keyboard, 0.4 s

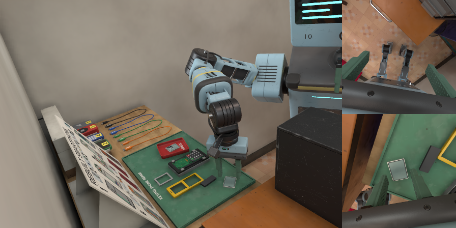R 97 544 631, 0 100 -1, -94 1 35, 43. L 474 335 660, 0 100 0, -88 0 48, 110. Base. Camera 1427, -7 45 89, 99 15 0

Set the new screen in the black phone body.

R> d1 f5 w1
